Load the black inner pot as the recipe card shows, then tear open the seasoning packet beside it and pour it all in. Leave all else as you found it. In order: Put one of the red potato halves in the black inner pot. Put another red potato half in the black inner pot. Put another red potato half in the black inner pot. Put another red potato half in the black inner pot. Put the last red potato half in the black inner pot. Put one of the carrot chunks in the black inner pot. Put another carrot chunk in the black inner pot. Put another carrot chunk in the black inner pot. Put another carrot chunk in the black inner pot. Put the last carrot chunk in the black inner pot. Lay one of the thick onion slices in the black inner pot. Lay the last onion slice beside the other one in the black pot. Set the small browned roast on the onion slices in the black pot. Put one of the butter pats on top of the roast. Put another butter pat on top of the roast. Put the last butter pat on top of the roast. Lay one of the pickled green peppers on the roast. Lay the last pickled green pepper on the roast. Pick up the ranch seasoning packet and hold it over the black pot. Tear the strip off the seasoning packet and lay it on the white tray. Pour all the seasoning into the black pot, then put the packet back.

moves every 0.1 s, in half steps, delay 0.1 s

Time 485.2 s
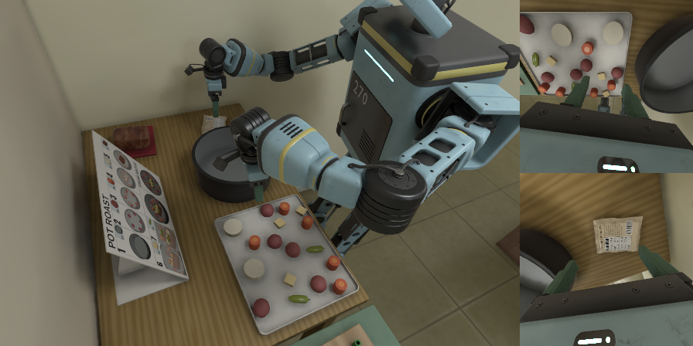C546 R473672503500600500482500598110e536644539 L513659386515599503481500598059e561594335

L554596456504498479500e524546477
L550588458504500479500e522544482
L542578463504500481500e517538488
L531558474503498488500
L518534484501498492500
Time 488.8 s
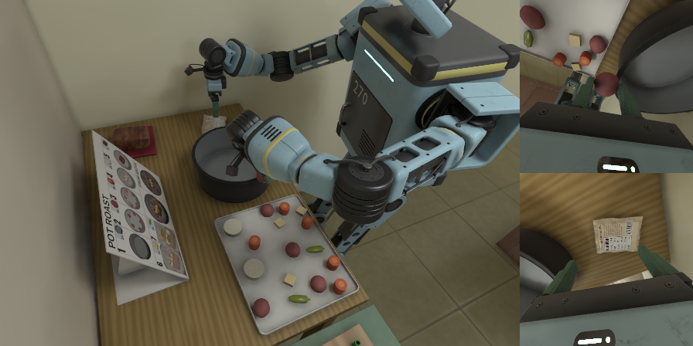C546 R473673503500600500482500598110e536644539 L516664413529593521440500580044e553601347

L463500625500472502500
L467504626500472502500
L473506624500472502500e472506598
L484510614500474502500e481502589
L497514603500476502500e488506574
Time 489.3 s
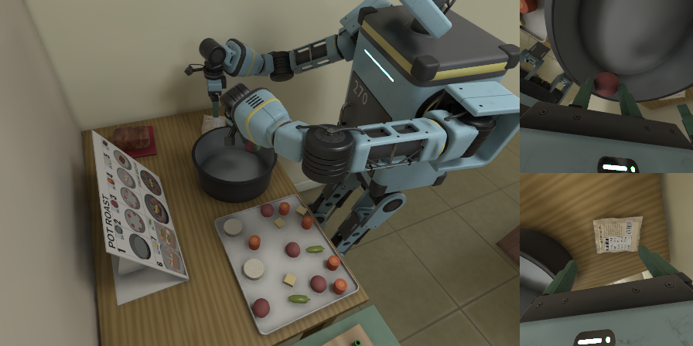C546 R473673503500600500482500598110e536644539 L507665447523593528421501562044e542603372

L506516574502482502500e493508549
L511514545502488500500
L508506519
L505504508500498500500
hold
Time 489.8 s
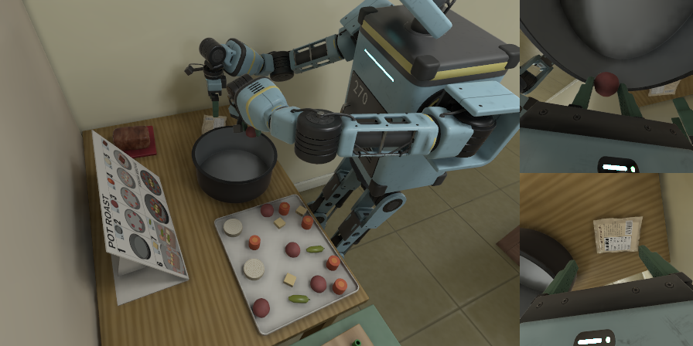C546 R473672503500600500482500598110e536644539 L508668464518593531413500550044e541604385

hold
hold
L500516498
L500534498
L500556500
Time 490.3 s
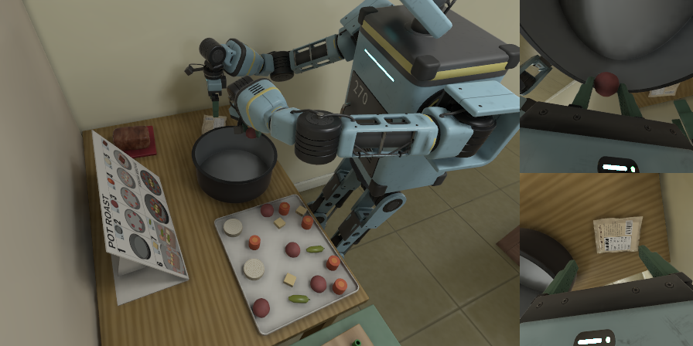C546 R473672503500600500482500598110e536644539 L509671464518593531413500549044e541605385

L498570500
L498580500
L500578498500500502500
L500566500e505532512
L500552500e505524513
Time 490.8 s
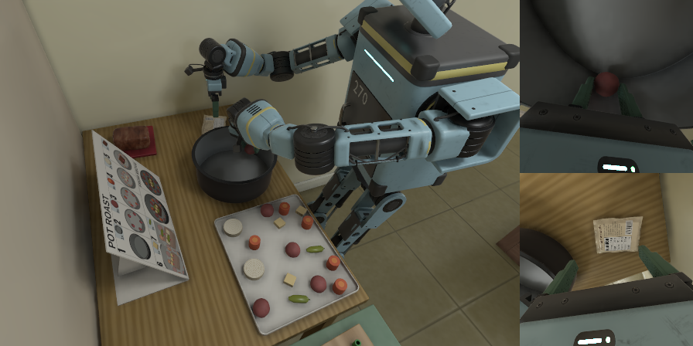C546 R473673503500600500482500598110e536644539 L508688464518593531413500550044e542616388

L500538500e505520512
L500530500
L500518500
hold
hold
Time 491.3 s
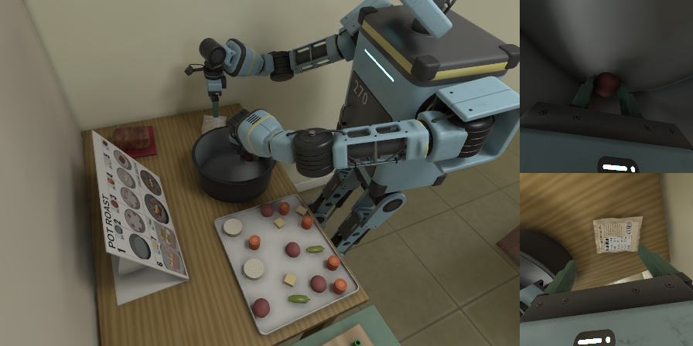C546 R473673503500600500482500598110e536644539 L508698464517593531413500550044e544621390

hold
L500500498500500500512
hold
hold
hold
hold
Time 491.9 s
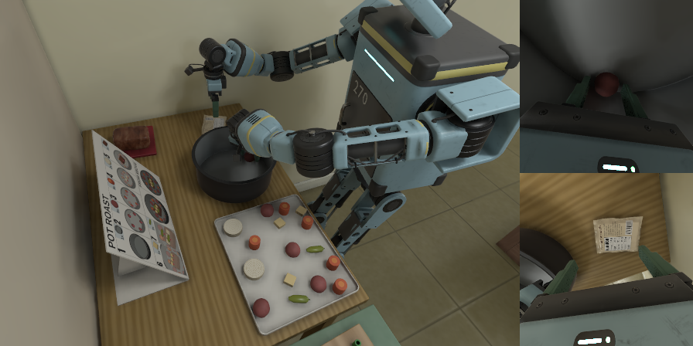C546 R473672503500600500482500598110e536644539 L508698464517593531413500550056e543621390

hold
L498480498
L495458492
L488430483496502502500
L487412471490504505500
L489400453487504507500e490418463
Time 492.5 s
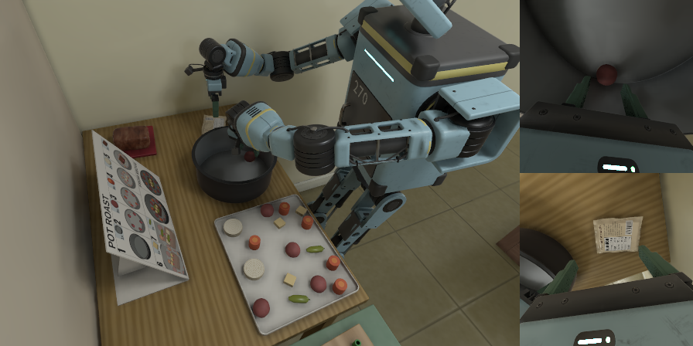C546 R473672503500600500482500598110e536644539 L506687462516594529414499550056e542616387

L497404432485506510503
L512424410481508512500
L529450394481508512500
L542474385481506512500e526448405
L549492380481506512500e532454406
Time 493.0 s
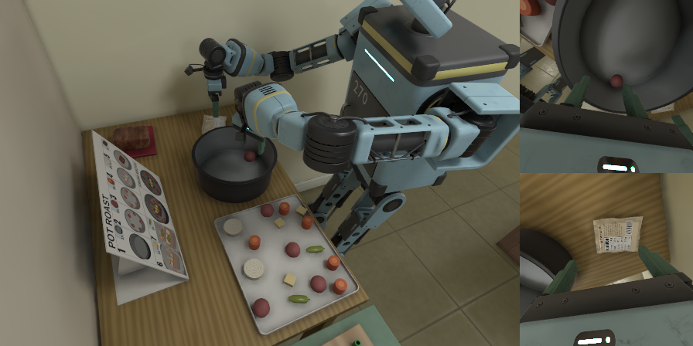C546 R473673503500600500482500598110e536644539 L510667440507599514417498555059e543597370

L553500380481508512500e539462409
L554502382481508512500e547470412
L552502382483506512500e553474416
L554504382483506512500e557478417
L553514380481508512500e560488421
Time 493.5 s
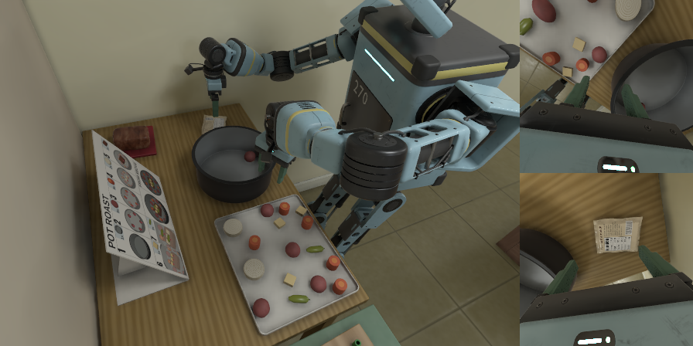C546 R473672503500600500482500598110e536644539 L524666408495600497420498561059e554586346

L550520382479508512500e563496427
L546530386479508514500e565506435
L545544393481506514500
L538556407483506512500e560548445
L530562424483506512500e551566454
